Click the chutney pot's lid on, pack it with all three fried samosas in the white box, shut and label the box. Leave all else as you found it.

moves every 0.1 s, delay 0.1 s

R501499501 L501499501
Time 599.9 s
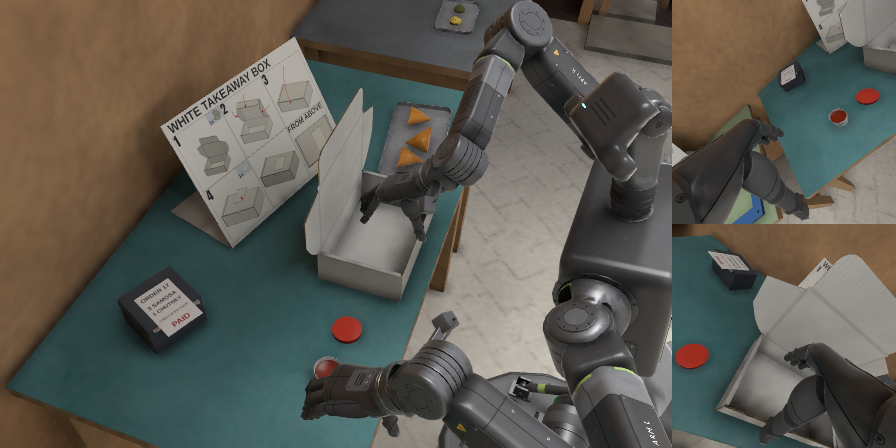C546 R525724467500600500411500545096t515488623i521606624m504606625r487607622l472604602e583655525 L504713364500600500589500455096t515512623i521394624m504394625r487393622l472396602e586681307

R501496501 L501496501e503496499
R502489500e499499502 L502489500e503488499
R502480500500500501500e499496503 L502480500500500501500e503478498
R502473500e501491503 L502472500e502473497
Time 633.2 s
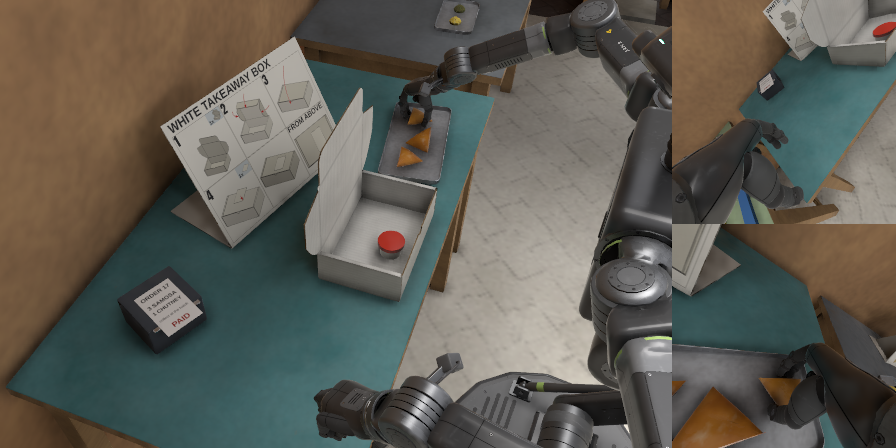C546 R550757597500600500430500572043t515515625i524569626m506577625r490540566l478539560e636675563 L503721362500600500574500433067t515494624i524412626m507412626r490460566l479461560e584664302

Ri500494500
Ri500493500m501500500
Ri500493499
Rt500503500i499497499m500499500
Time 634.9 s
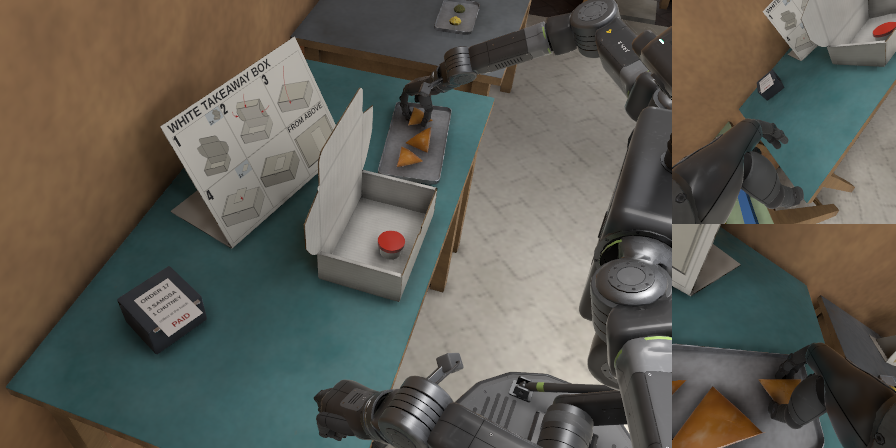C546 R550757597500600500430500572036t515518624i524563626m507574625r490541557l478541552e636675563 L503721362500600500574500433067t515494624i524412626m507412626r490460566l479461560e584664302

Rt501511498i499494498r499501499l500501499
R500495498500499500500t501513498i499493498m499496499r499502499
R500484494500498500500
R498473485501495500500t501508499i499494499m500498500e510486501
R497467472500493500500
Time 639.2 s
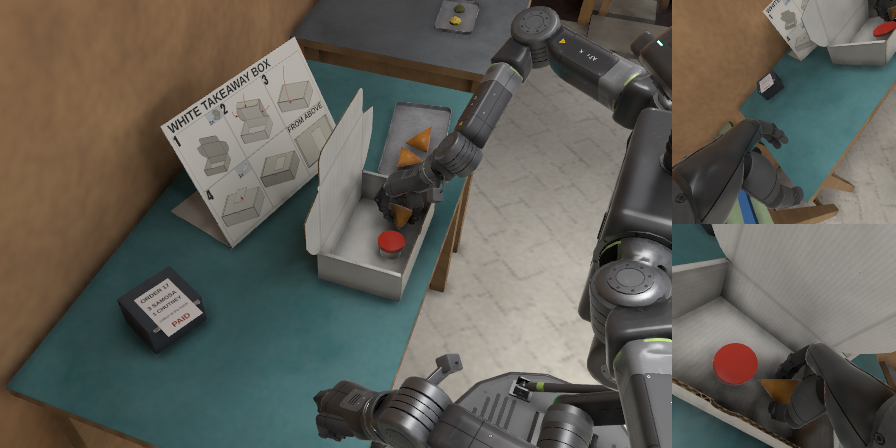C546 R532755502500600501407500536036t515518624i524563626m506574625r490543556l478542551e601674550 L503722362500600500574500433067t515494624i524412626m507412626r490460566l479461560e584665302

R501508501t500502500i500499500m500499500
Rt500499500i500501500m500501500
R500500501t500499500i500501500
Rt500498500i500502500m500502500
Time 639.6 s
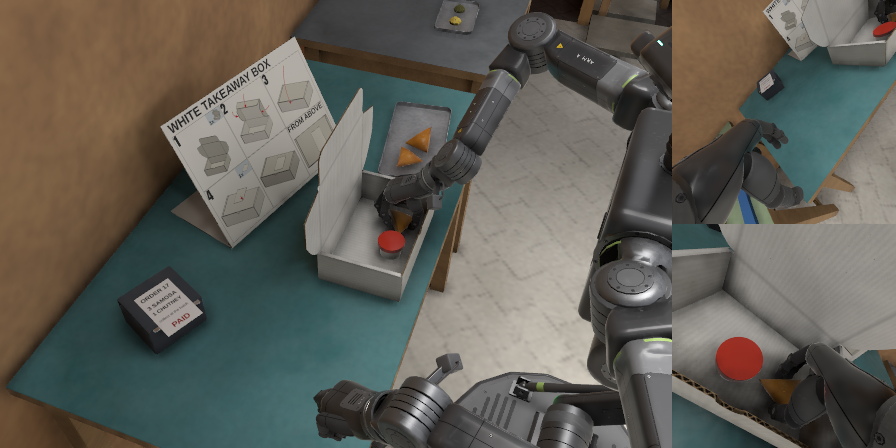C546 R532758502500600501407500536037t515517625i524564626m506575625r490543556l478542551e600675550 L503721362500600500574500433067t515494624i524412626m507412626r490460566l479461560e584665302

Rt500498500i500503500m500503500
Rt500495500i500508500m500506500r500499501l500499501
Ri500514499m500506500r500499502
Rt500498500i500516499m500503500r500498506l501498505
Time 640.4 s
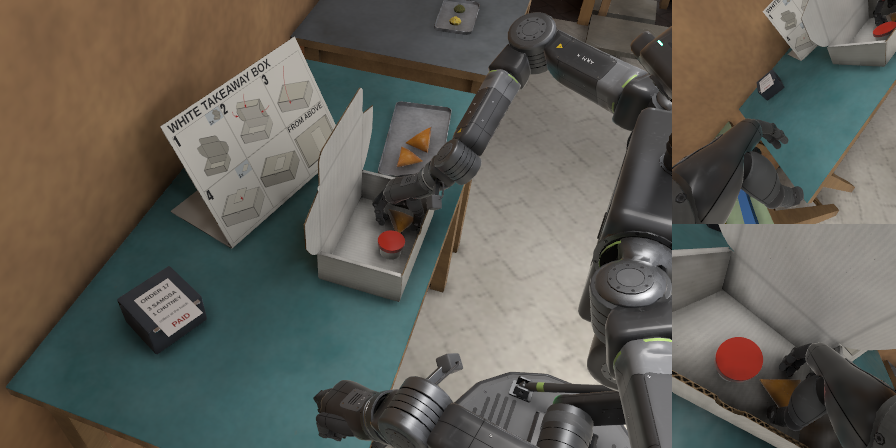C546 R532758502500600501407500536053t515513625i524581625m506580625r490541561l478540557e600676550 L503722362500600500574500433067t515494624i524412626m507412626r490460566l479461560e584665302

Rr500499503l500500502
Rl500500501
Rr500501501
Rr500501501
Rr500501501
R500493500r500500501
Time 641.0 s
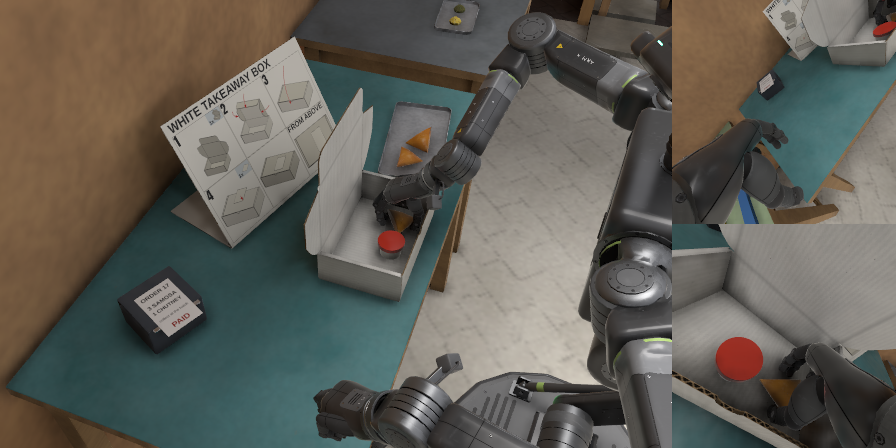C546 R532758502500600501407500536051t515513625i523580625m506580625r490540565l478539560e600675550 L503722362500600500574500433067t515494624i524412626m507412626r490460566l479461560e584665302

R499483500499500500500
R497469502t500495500i500505500m500505500e504480502
R495456505e506471502
R496451514e514467506
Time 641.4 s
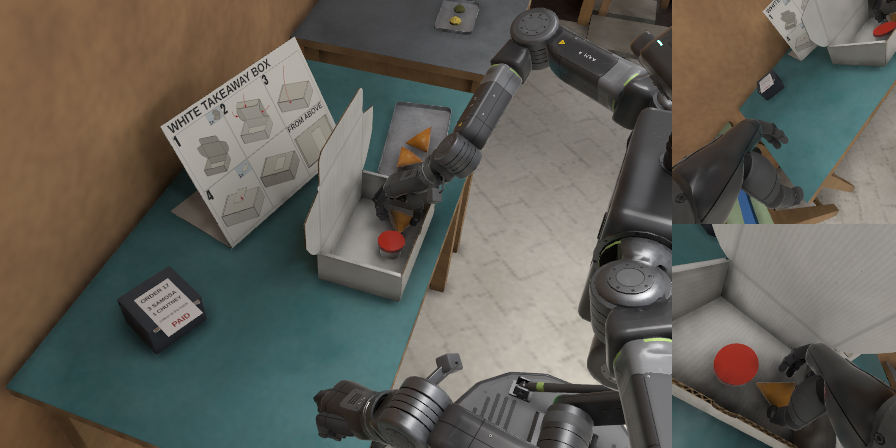C546 R532752502500600500407500536053t515513625i523581625m506581625r490540566l479539560e601672550 L503721362500600500574500433067t515494624i524412626m507412626r490460566l479461560e584665302

R502455527
R509466540
R514478549
R517489552
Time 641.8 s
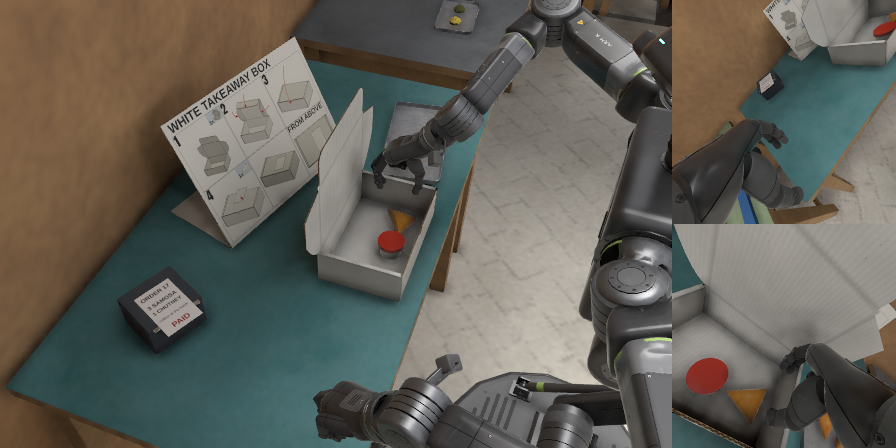C546 R532735511500600500407500536061t515509625i523585625m506585625r490540566l479539560e611661554 L503722362500600500574500433067t515494624i524412626m507412626r490460566l479461560e584664302

R519497554500501500500e544501516
R520502554500502500500e543503513
R520505554500503500500e541505511
R520506554500504500500e538507508
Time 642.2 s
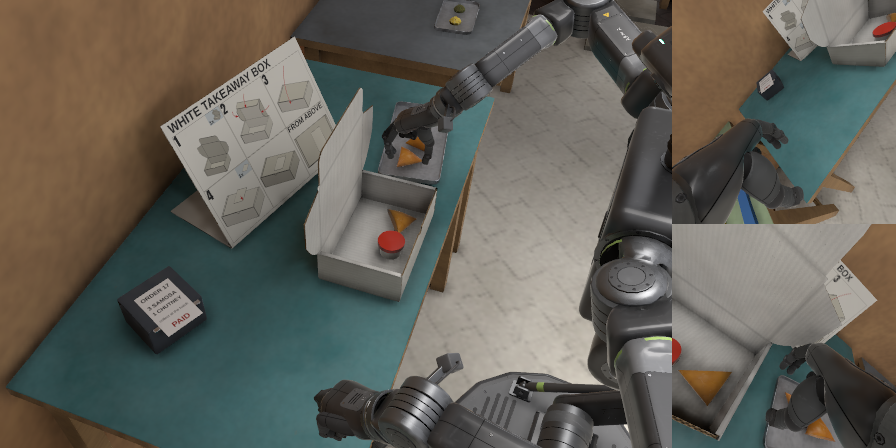C546 R540733534500600500407500537061t515509625i523585625m506585625r490540566l479539560e632662562 L503722362500600500574500433067t515494624i524412626m507412626r490460566l479461560e584665302

R520508554500505500500e534507506
R519509554500507500500e530507504
R519510554500508500500e526507502
R517509553500509500500
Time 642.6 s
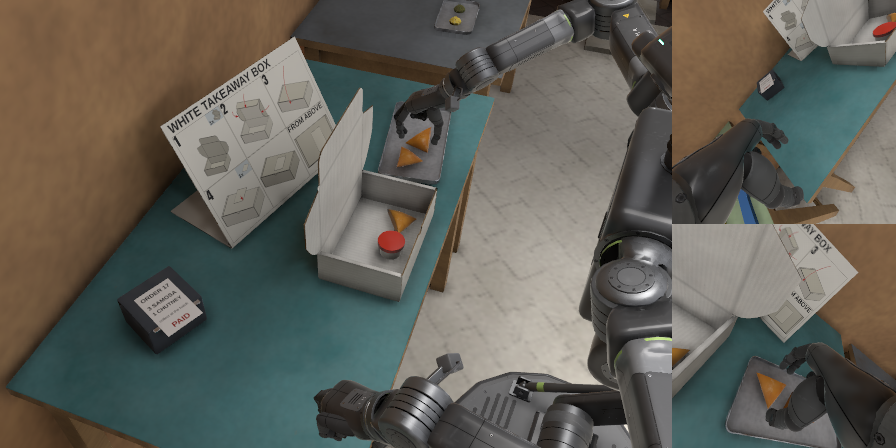C546 R548736555500600499410500544061t515509625i523585625m506585625r490540566l479539560e645665563 L503721362500600500574500433067t515494624i524412626m507412626r490460566l479461560e584665302

R515509552500511500500
R511508545500511500500
R507505533501510500500
R504503520501507499500
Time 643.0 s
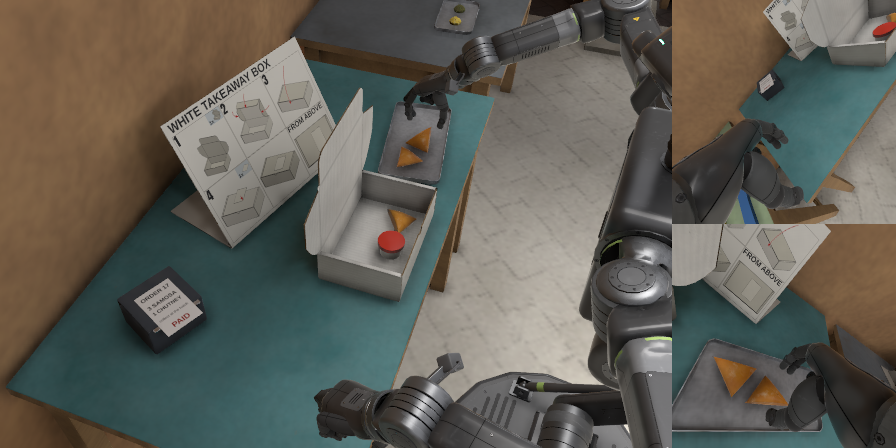C546 R553739574500600499417500556061t515509625i523585625m506585625r490540566l479539560e649667564 L504721362500600500574500433067t515494624i524412626m507412626r490460566l479461560e584665302

hold
R500500503500501500500
hold
hold
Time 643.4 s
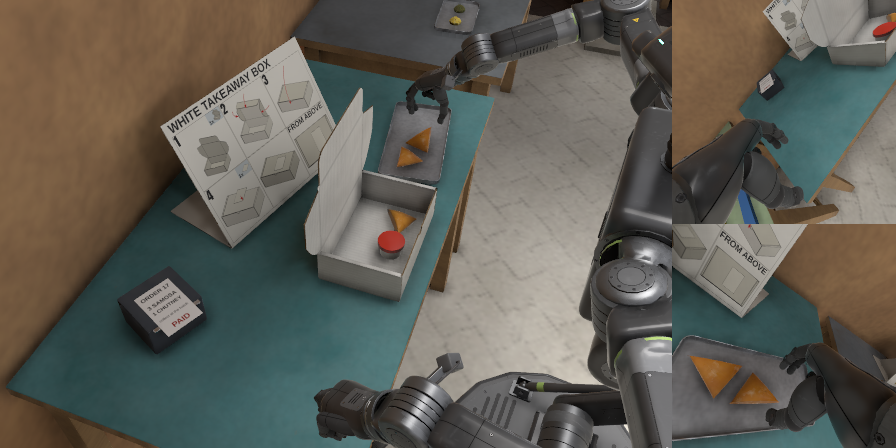C546 R554740578500600500420500560061t515509625i523585625m506585625r490540566l479539560e649668564 L503721362500600500574500433067t515494624i524412626m507412626r490460566l479461560e584665302

hold
hold
R500500499
R499500499
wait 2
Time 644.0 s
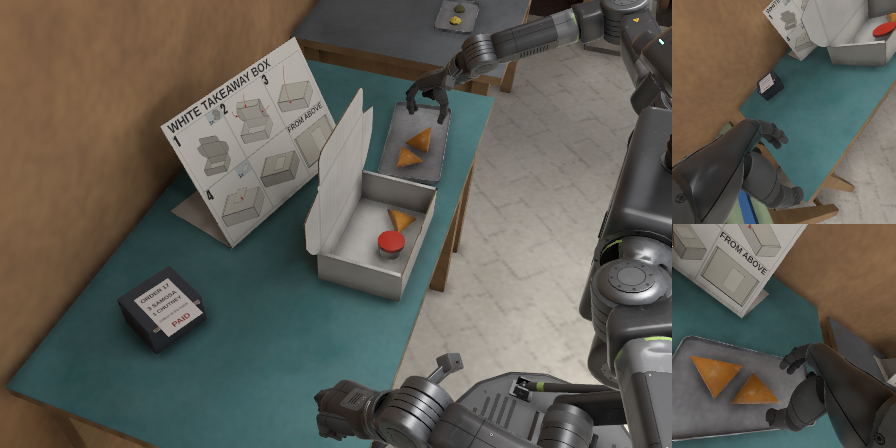C546 R554740577500600500420500560061t515509625i523585625m506585625r490540566l479539560e649668564 L504721362500600500574500433067t515494624i524412626m507412626r490460566l479461560e584665302

hold
R499510498
R497521497500501500500
R496527496e486504500
R496526497500501500500 Le500501500
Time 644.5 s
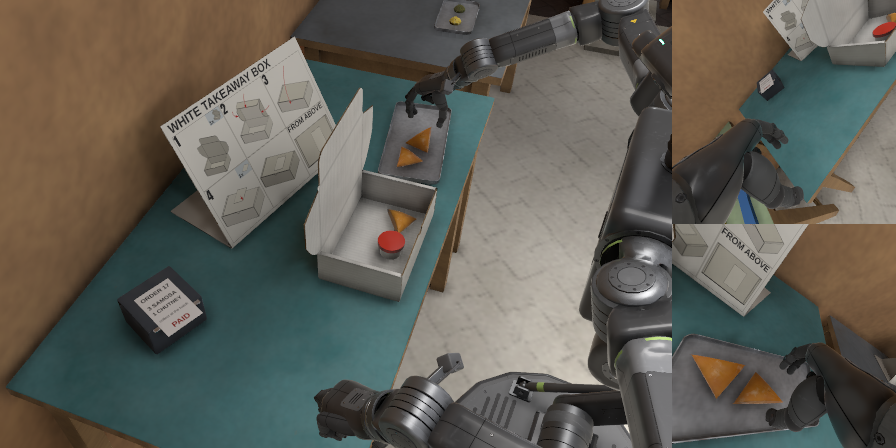C546 R553745576500600500420500560061t515509625i523585625m506585625r490540566l479539560e646669564 L504721362500600500574500433067t515494624i524412626m507412626r490460566l479461560e584664302

R498523498
R500521499
R499516501
R500515501
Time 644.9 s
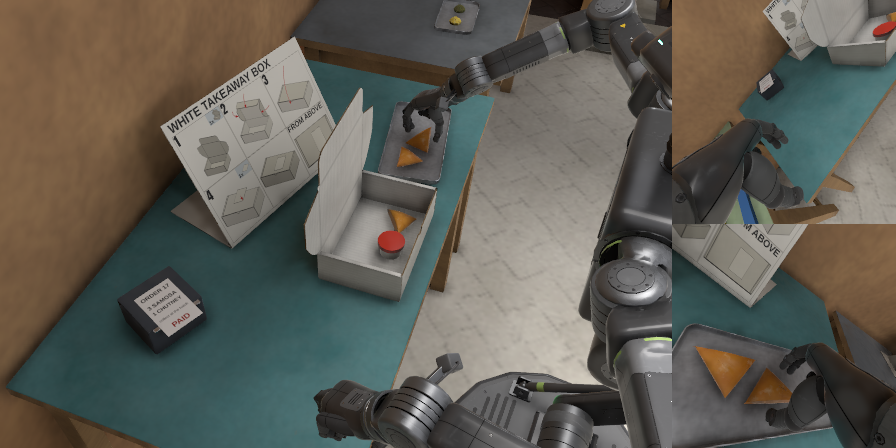C546 R552753575500600500421500561061t515509625i523585625m506585625r490540566l479539560e643671564 L503721362500600500574500433067t515494624i524412626m507412626r490460566l479461560e584665302

R500510500
hold
hold
Rt500503500i500497500m500497500
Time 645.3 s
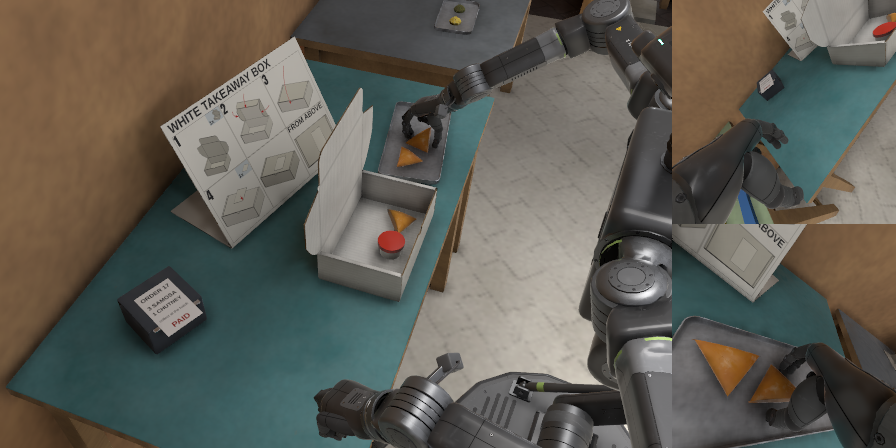C546 R552757576500600500421500561061t515509625i523585625m506585625r490540566l479539560e642673564 L503721362500600500574500433067t515494624i524412626m507412626r490460566l479461560e584665302

Rt500505500i500495500m500495500
Rt500505500i500495500
Rt500504500i500495500m500495500
Rt500504500i500495500m500496500
Rt500504500i500495500m500496500
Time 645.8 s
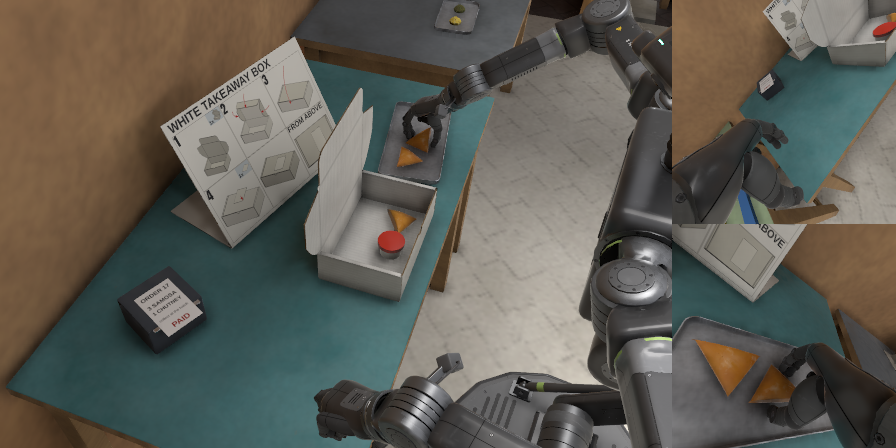C546 R552757575500600500421500561050t515514625i523579625m506578625r490540566l479539560e642673564 L503721362500600500574500433067t515494624i524412626m507412626r490460566l479461560e584665302

Rt500504500i500495500m500496500
Rt500504500i500495500m500496500
Rt500499500i500501500m500496501
Rt500499500i500501500m500496501
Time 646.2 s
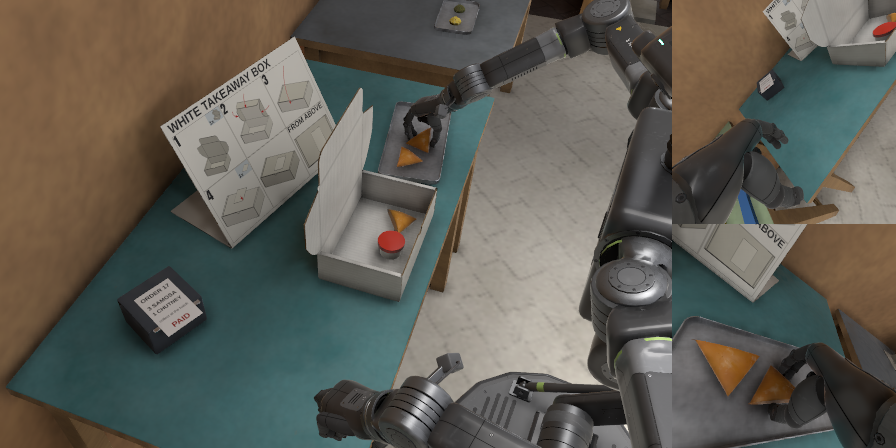C546 R552757576500600500421500561043t515516625i524575626m506573625r490540566l479539560e642673564 L503721362500600500574500433067t515494624i524412626m507412626r490460566l479461560e584665302

Rm500495500
Rm500494500
Rm500494500
Rt501505499i500498499m500499499
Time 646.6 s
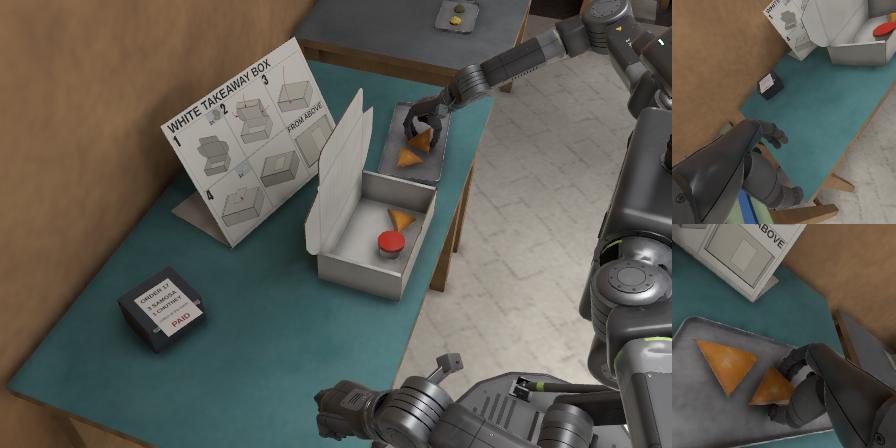C546 R552757576500600500421500561043t515515625i524576626m506569626r490540566l479539560e642673564 L503721362500600500574500433067t515494624i524412626m507412626r490460566l479461560e584665302

Rt501511498i500496499m500498498r500501498l500500498
Rt501516498i500494499m500496498r500500497l501500497
Rt500513498m500494498
Rt500510499r500500497l501501497
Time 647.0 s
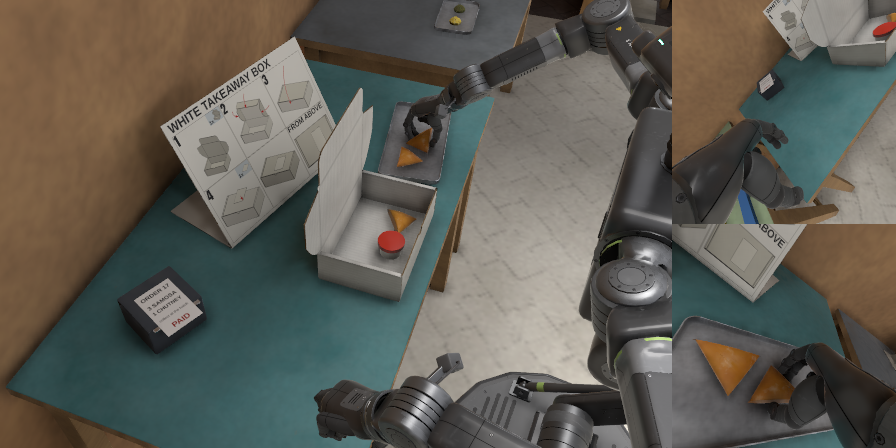C546 R552757576500600500421500561038t515519624i524574625m506569625r490540563l479539557e642673564 L503721362500600500574500433067t515494624i524412626m507412626r490460566l479461560e584665302

Rt500507499m500495499r500500497
Ri499496500l500500498
Rr500500497l500500498
Rl500500498
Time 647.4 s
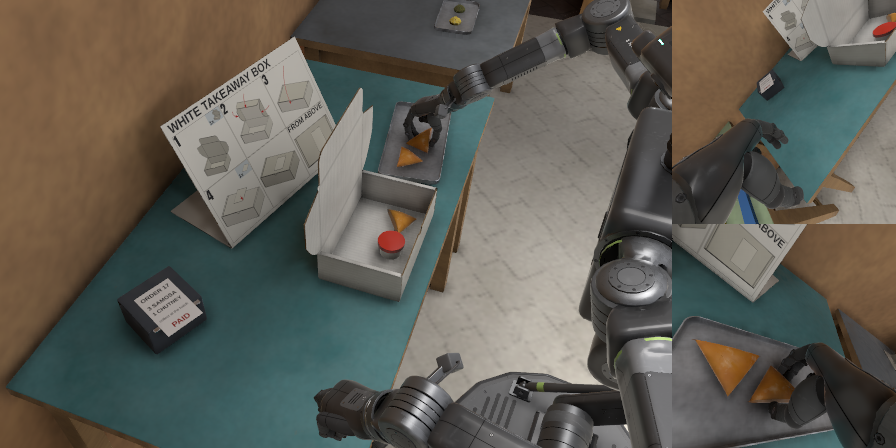C546 R552757576500600500421500561038t515518624i524574625m506568625r491540560l479540555e642673564 L503721362500600500574500433067t515494624i524412626m507412626r490460566l479461560e584665302

hold
Rr499501498l500501498
hold
hold
R498489496r500501499l500501499e500493500
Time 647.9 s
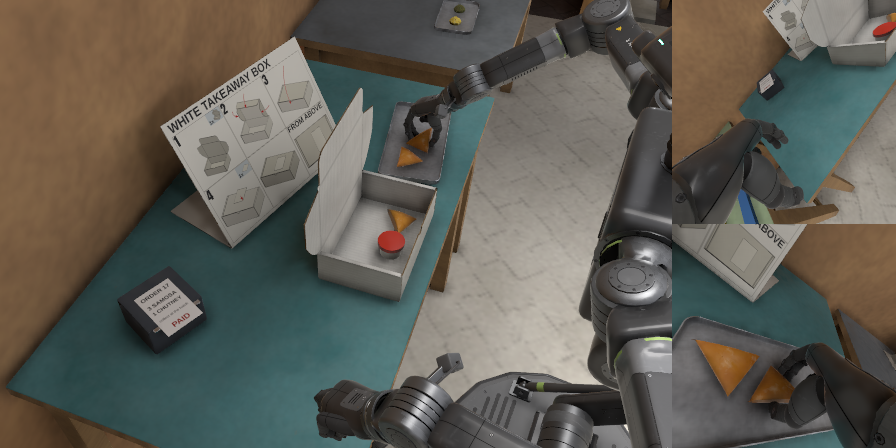C546 R552757576500600500421500561038t515518624i523574625m506568625r490541557l478541552e642673564 L503721362500600500574500433067t515494624i524412626m507412626r490460566l479461560e584665302

R495477490e501490500
R489467478501499500500e496485499
R486466468501498500500t499508499r500502499
R483468459500497500500
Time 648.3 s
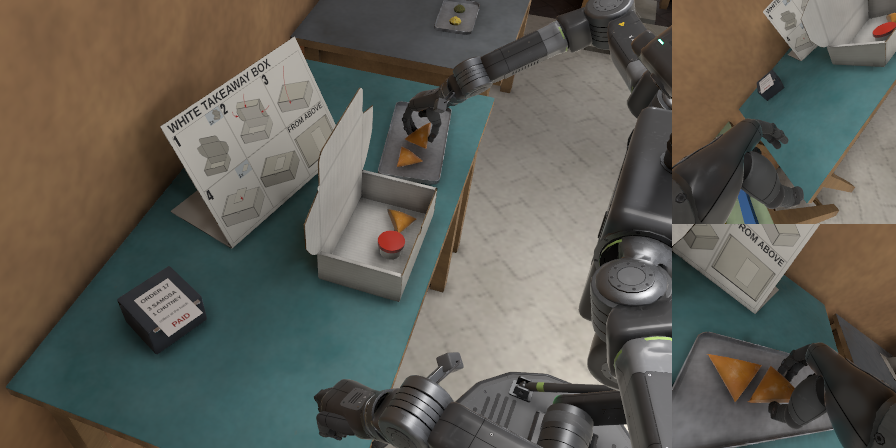C546 R549747568500600501420499560038t515518624i523574625m506568625r490542556l478542551e641668563 L504721362500600500574500433067t515494624i524412626m507412626r490460566l479461560e584664302

R484474455500497499500
R483477452500496499500t500510499i500496499m500494498
R484480451500495500500t501511499i500495499e477488496
R485483450499495500500e474488494
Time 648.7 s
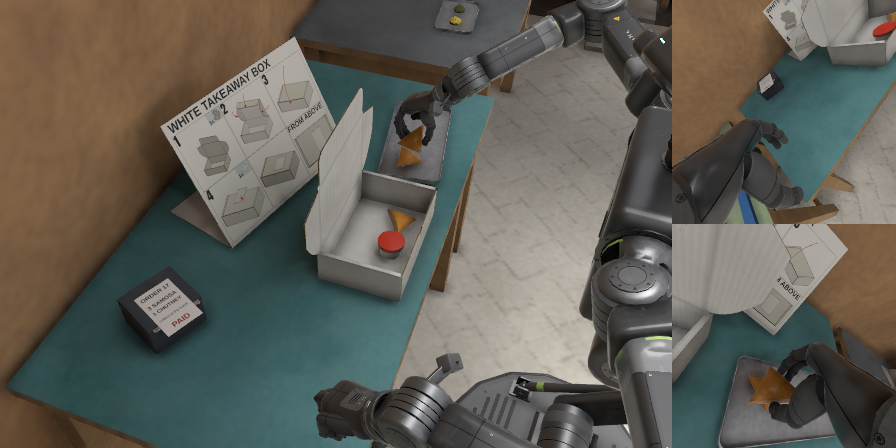C546 R543738552500600501418500557037t514518624i524573625m506568625r490543556l478542551e636666563 L503721362500600500574500433067t515494624i524412626m507412626r490460566l479461560e584664302

R486486449499494500500t501509498i500496499e472488493
R486488448500494500500t500508498i500497499m499495498
R486493447500494500500t500507499
R485495448499494500500t500508499
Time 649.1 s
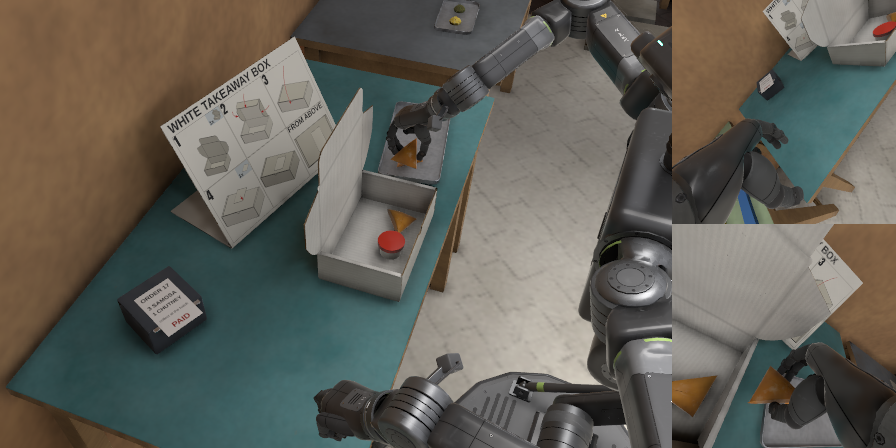C546 R537733531500600501413499550037t514518624i524573625m506568625r490543556l478542551e625661560 L503721362500600500574500433067t515494624i524412626m507412626r490460566l479461560e584665302

R485499448499494500500m500496499e461496483
R484502448499494500500
R483504448500495500500
R482507449500495500500e457505474
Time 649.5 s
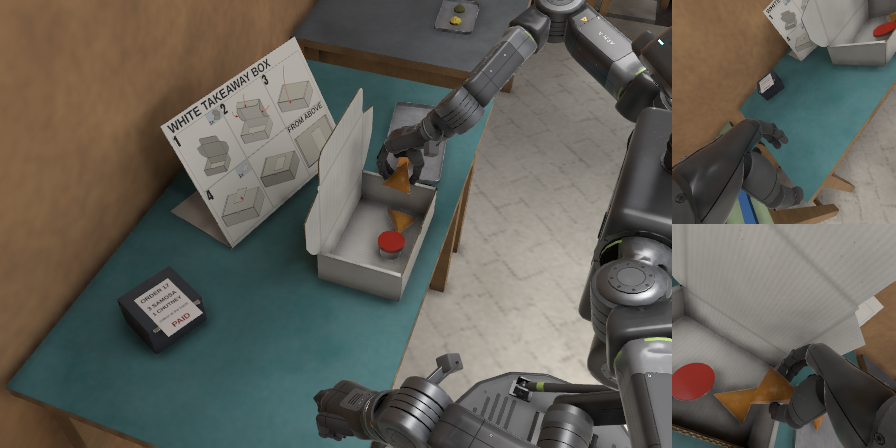C546 R530733507500600500409500542038t514518624i524573625m506568625r490543556l478542551e605661552 L503722362500600500574500433067t515494624i524412626m507412626r490460566l479461560e584665302

R480509451500496500500e457504470
R478511451499496500500e458507467
R477513452e460510465
R477517455500498501500t501509499i499496500m500495499
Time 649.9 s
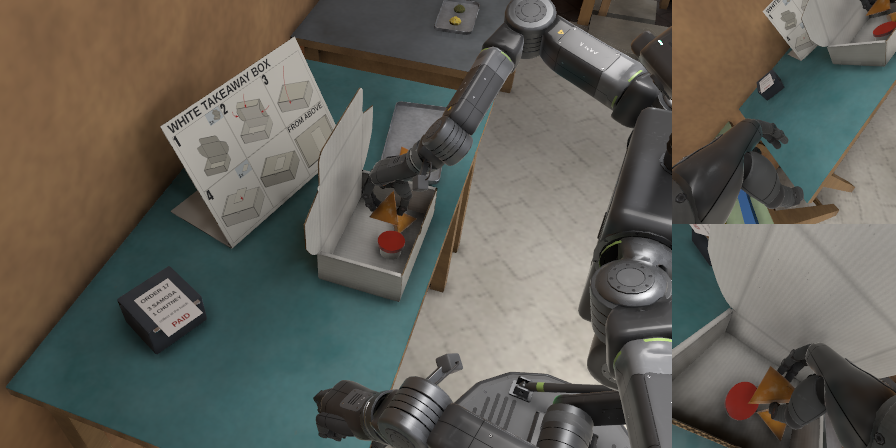C546 R522737490501600500407501538038t514518624i524573625m506568625r490543556l478542551e593662543 L503722362500600500574500433067t515494624i524412626m507412626r490460566l479461560e584665302

R478519459500498501500
R482520469t501511499i499495500
R488517480t501512498i500495499m500494498
R494510491t501513498i500494499m500493498
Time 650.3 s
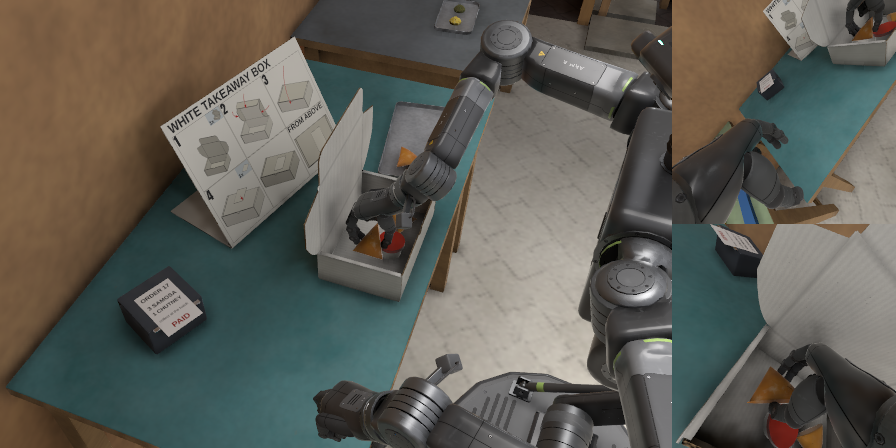C546 R514745475500600500407500536037t515518624i523573625m506568626r490543556l478542551e580668530 L503722362500600500574500433067t515494624i524412626m507412626r490460566l479461560e584665302

Rt501509499i500496499m500495498
hold
hold
Rt500509499
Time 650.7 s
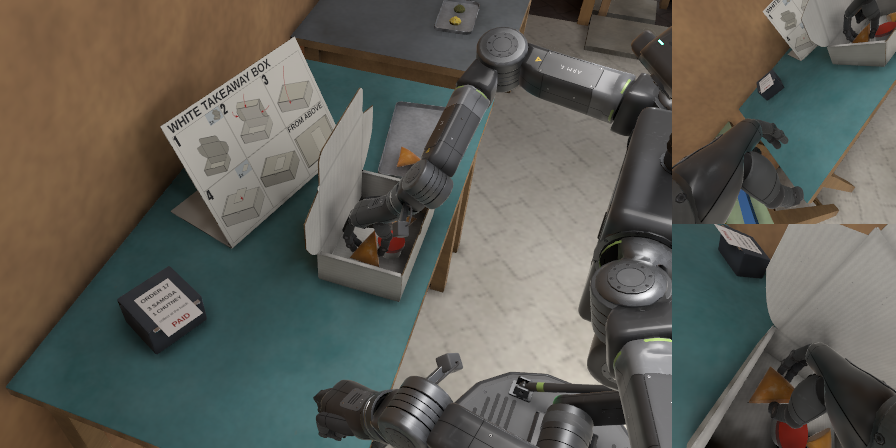C546 R513746474500600500407500536037t515518625i524573625m506568625r490543556l478542551e578671527 L503721362500600500574500433067t515494624i524412626m507412626r490460566l479461560e584665302

hold
R501499502
hold
hold
hold
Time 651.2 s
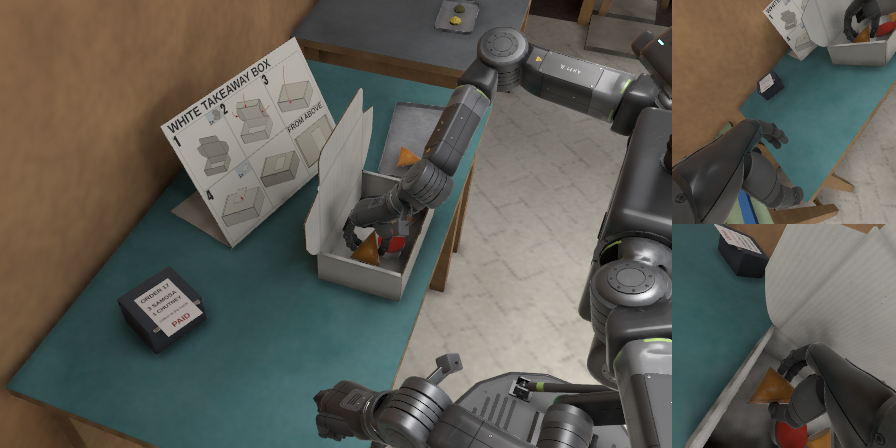C546 R513746474500600500407500536037t515518625i524572625m506568625r490543556l478542551e579671528 L503722362500600500574500433067t515494624i524412626m507412626r490460566l479461560e584665302

R501509500e497502496
R501518500
R501522500
R500518501500499500500
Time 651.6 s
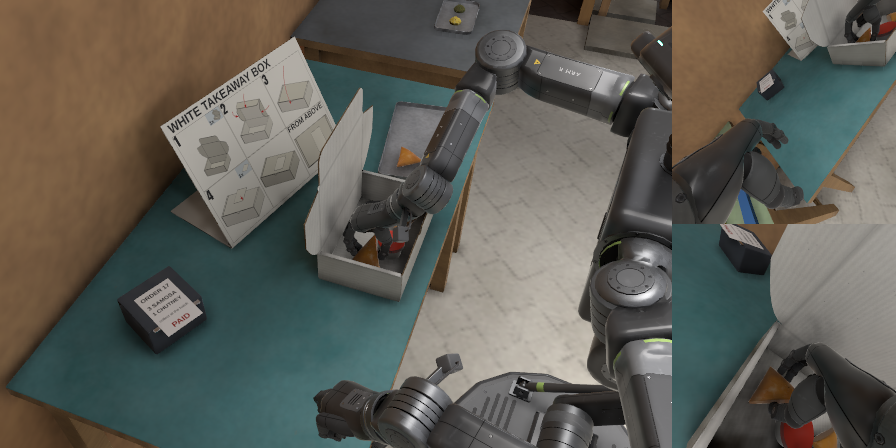C546 R513752474500600500407500536037t515518625i524572625m506568625r490543556l478542551e578674527 L503722362500600500574500433067t515494624i524412626m507412626r490460566l479461560e584665302

R501515501
R501513501t500507499i500497500m500497499
R501508500t500502500i500499500m500499500
Rt500499500i500501500m500501500
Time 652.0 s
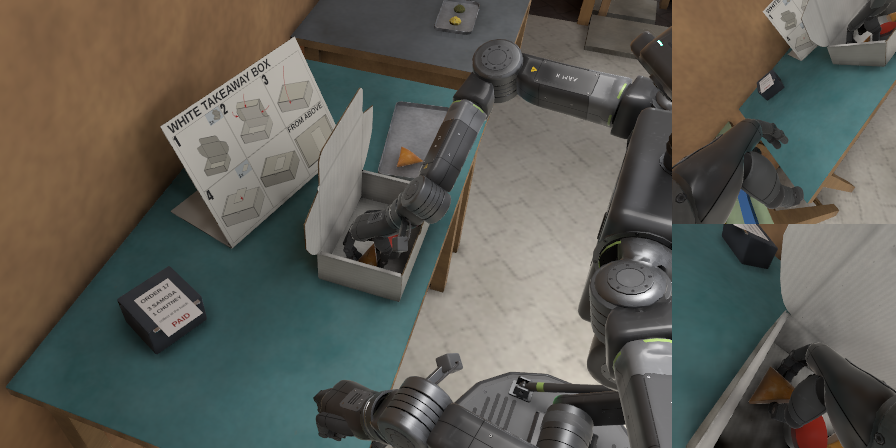C546 R514757474500600500406500535038t515518625i524573625m506568625r490543556l478542551e578677526 L503721362500600500574500433067t515494624i524412626m507412626r490460566l479461560e584665302

Rt500499500i500501500m500501500
Rt500498500i500502500m500502500
Rt500498500i500503500m500502500
Rt500495500i500506500m500507500r500499501l500499501
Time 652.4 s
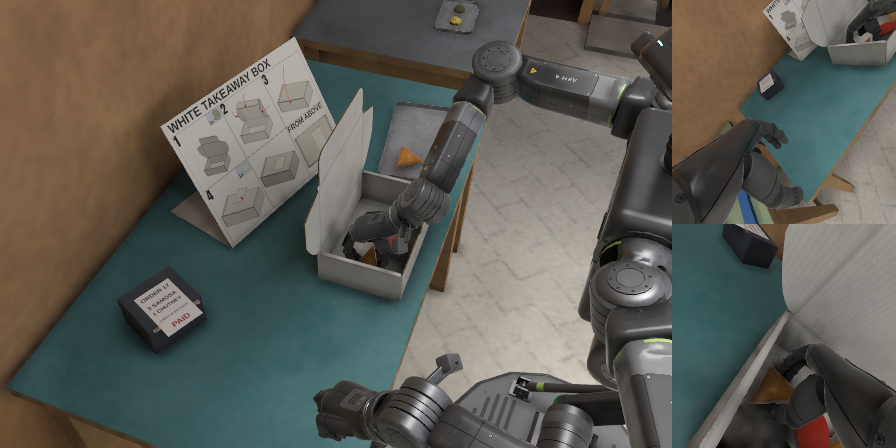C546 R513757474500600500406500535043t515515625i524575625m506570626r490543556l478542551e578677526 L503722362500600500574500433067t515494624i524412626m507412626r490460566l479461560e584665302

Ri500506500m500510500r500499502
Rt500498500i500504500r500498506l501498505
Rr500499504l501499503
Rr500499506l501498504
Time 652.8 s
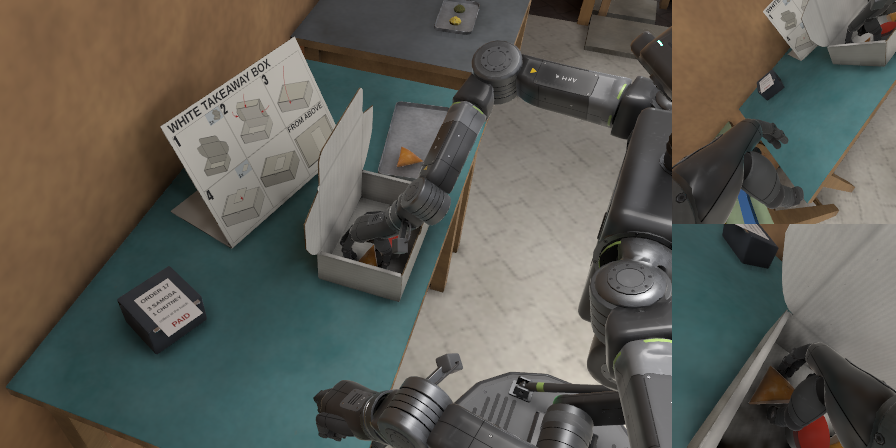C546 R513757474500600500406500535053t514512625i524581625m506580626r490541560l478540554e578677526 L503722362500600500574500433067t515494624i524412626m507412626r490460566l479461560e584665302

Rt501501500r500499505l500499504
hold
Rl500500503
Rr500500501
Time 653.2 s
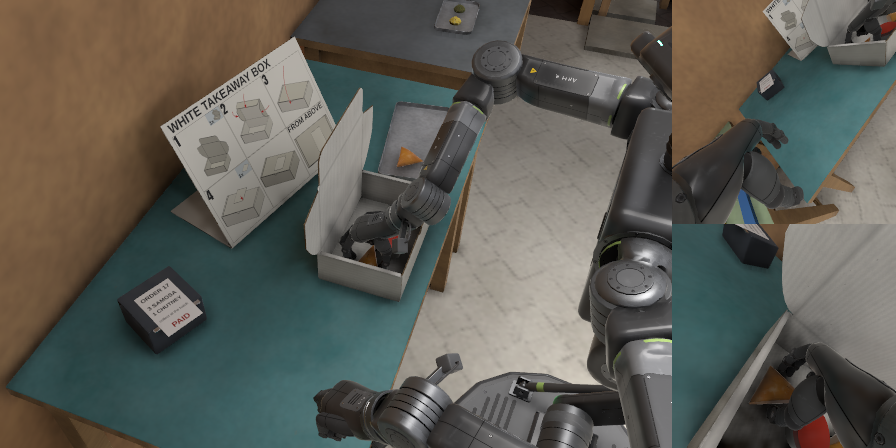C546 R513757474500600500406500535053t515513625i524581625m506580626r490540566l479539560e578677526 L503722362500600500574500433067t515494624i524412626m507412626r490460566l479461560e584665302

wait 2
R504489505500502500500
R509478511500503500500
R516467520500505500500e512476517
R522463528500506500500t500498500i500503500m500503500e519472524
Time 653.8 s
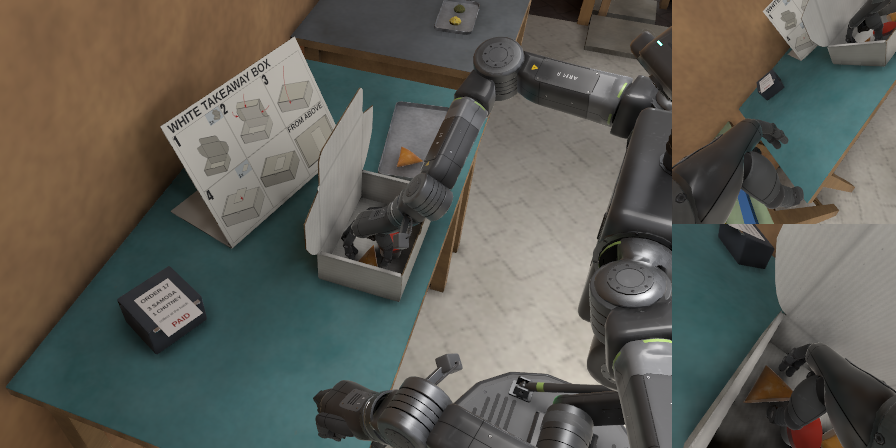C546 R515752476500600500407500538053t515513625i524581625m506580626r490540566l479539560e580673530 L503722362500600500574500433067t515494624i524412626m507412626r490460566l479461560e584665302

R525463535500508500500t500497500i500504500m500504500e525472528
R526466540500508500500e530475530
R526471545500508500500
R525476548500508499500
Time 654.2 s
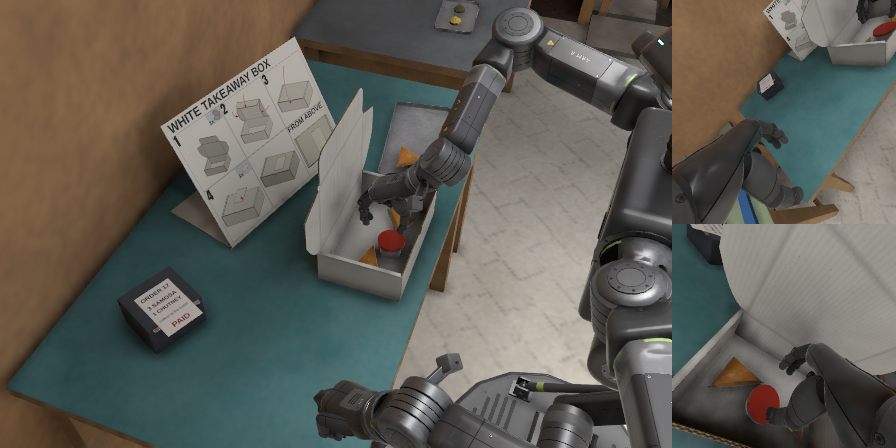C546 R524740488499600500411499546059t515510625i524584625m507584626r490540566l479539560e588665539 L503721362500600500574500433067t515494624i524412626m507412626r490460566l479461560e584665302

R524483551500508499500
R522488553500507499500e542491527
R519496555500507500500e541497524
R516500557500506500500e541500521
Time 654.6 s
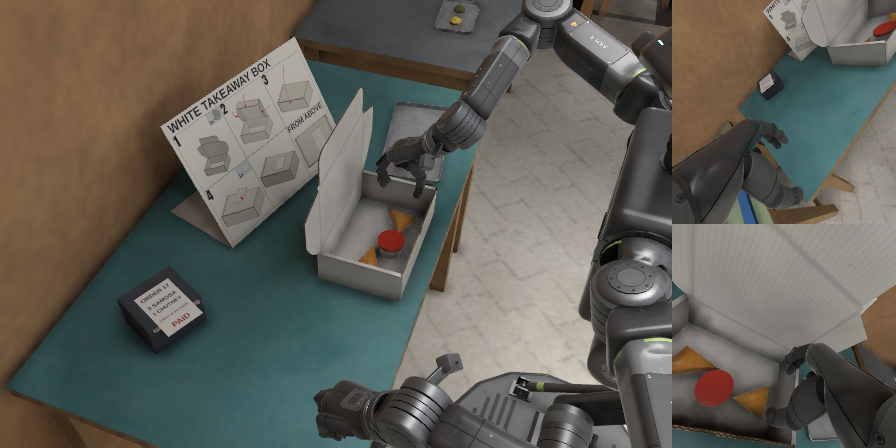C546 R533733507500600500416500555059t515510625i524585625m507584626r490540566l479539560e604660551 L503721362500600500574500433067t515494624i524412626m507412626r490460566l479461560e584665302

R513508557500506499500e538508519
R509509557500506500500e533507514
R506515557500506500500e528508511
R502515556500505500500
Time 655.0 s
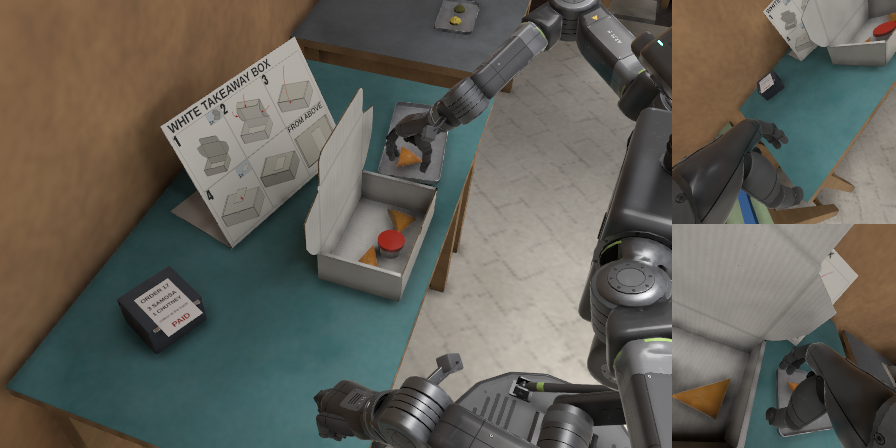C546 R539735532500600500422500563059t515510625i524585625m507584626r490540566l479539560e622663559 L503722362500600500574500433067t515494624i524412626m507412626r490460566l479461560e584665302

R499516555500506500500
R497516551500506500500
R496511541501506500500
R496506529501505500500
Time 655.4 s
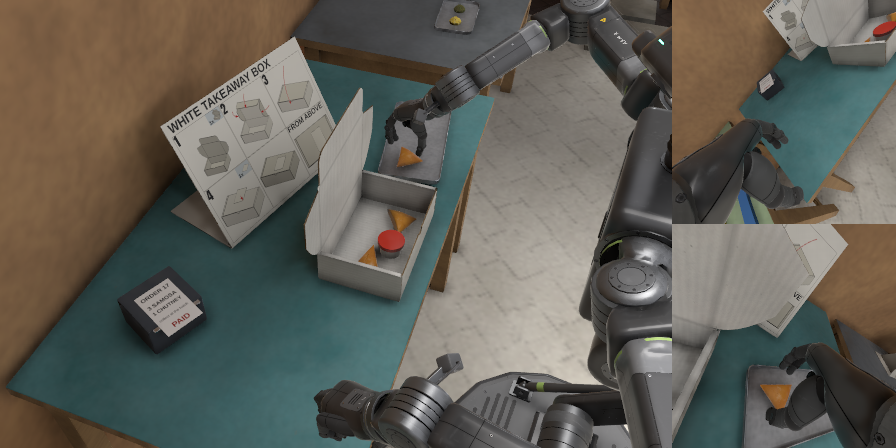C546 R538742553500600500427501568060t515510625i524585625m507584626r490540566l479539560e627666561 L503721362500600500574500433067t515494624i524412626m507412626r490460566l479461560e584665302

R497501515
R499500506
hold
hold
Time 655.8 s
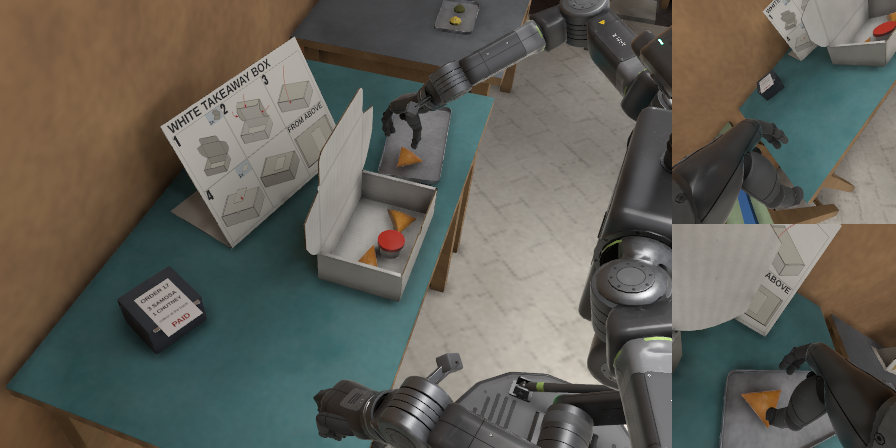C546 R537742558500600500429500571060t515510625i524585625m507584626r490540566l479539560e627667561 L503721362500600500574500433067t515494624i524412626m507412626r490460566l479461560e584665302

hold
hold
hold
R500500500
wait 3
R503508497
R506517494e499503500
R508522493
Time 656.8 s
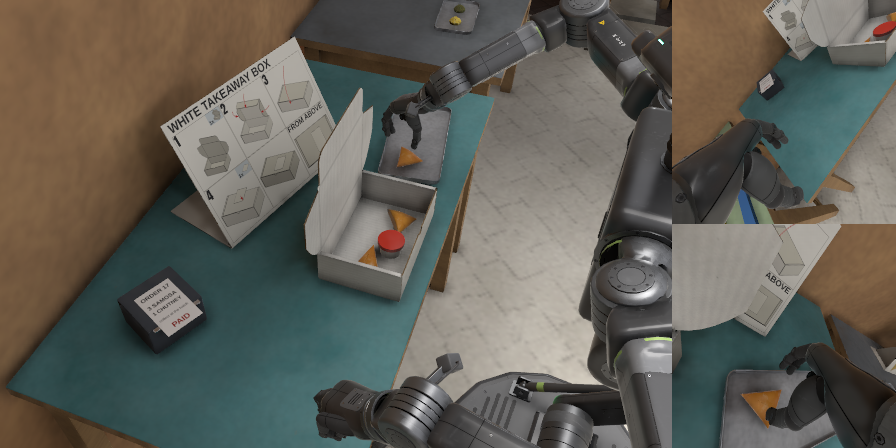C546 R538745557500600500429500571060t515510625i524585625m507584626r490540566l479539560e626668561 L503721362500600500574500433067t515494624i524412626m507412626r490460566l479461560e584665302

R506520495499499501500
R504520497
R502518500
R500516500
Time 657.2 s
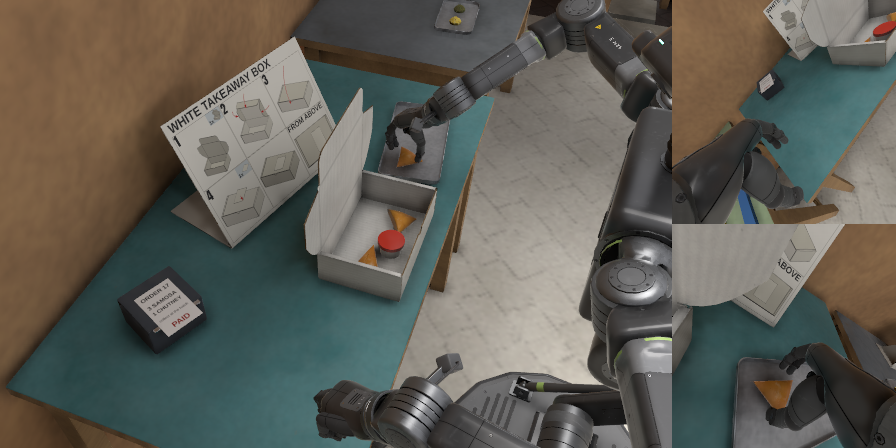C546 R540752555500600500429500570060t515510625i524585625m507584626r490540566l479539560e626670561 L503722362500600500574500433067t515494624i524412626m507412626r490460566l479461560e584665302

R500514501
R500509500
hold
hold
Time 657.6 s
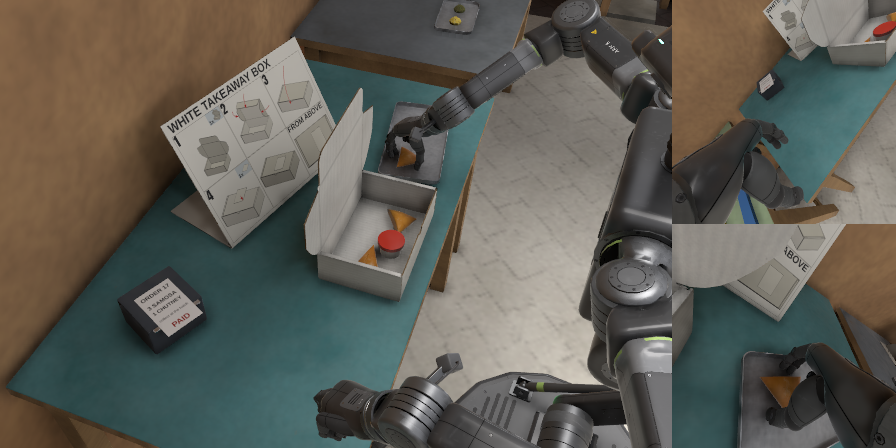C546 R540757555500600500429500570059t515510625i524585625m506584626r490540566l479539560e625673561 L503721362500600500574500433067t515494624i524412626m507412626r490460566l479461560e584665302

Rt500503500i500497500m500497500
Rt500505500i500495500m500495500
Ri500495500m500495500
Rt500504500i500495500m500495500
Rt500504500i500495500m500495500
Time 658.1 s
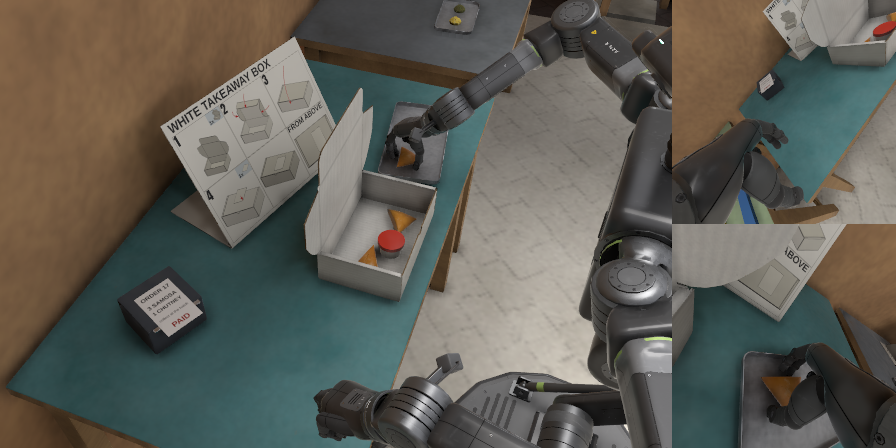C546 R540757555500600500429500570051t515514625i524580625m506580626r490540566l479539560e625673561 L503721362500600500574500433067t515494624i524412626m507412626r490460566l479461560e584665302

Rt500504500i500495500m500495500
Rt500504500i500495500m500495500
Rt500504500i500495500m500495500
Rt500500499i500495500m500499500
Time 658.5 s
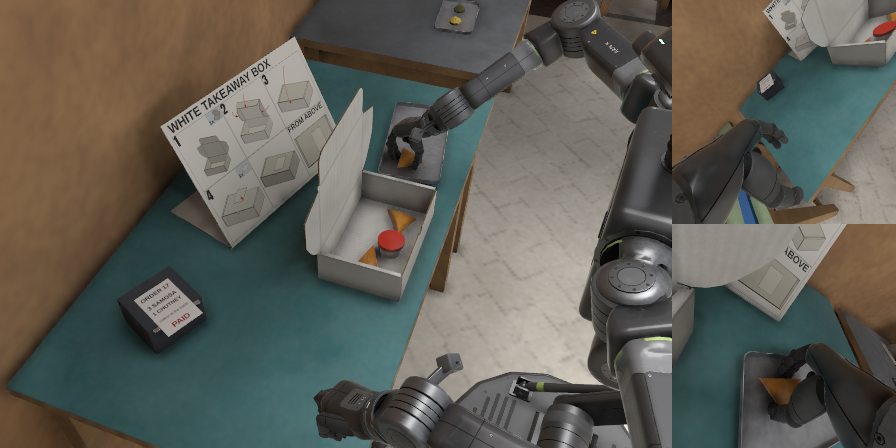C546 R540757555500600500429500570042t515517625i524573625m506575626r490540566l479539560e625673561 L503721362500600500574500433067t515494624i524412626m507412626r490460566l479461560e584665302

Ri500495500
Ri500495500
Ri500495500
Ri500495500
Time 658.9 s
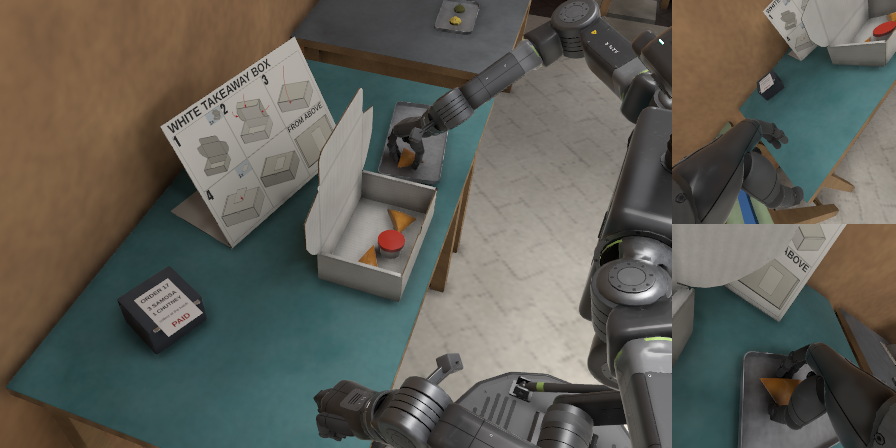C546 R540757555500600500429500570040t515517624i524567625m506575626r490540566l479539560e625673561 L503721362500600500574500433067t515494624i524412626m507412626r490460566l479461560e584665302

Ri500495500
Ri500495500
Rt500504500i499499499m500498499
Rt500510500i499497499m500496499r500500498l500501498
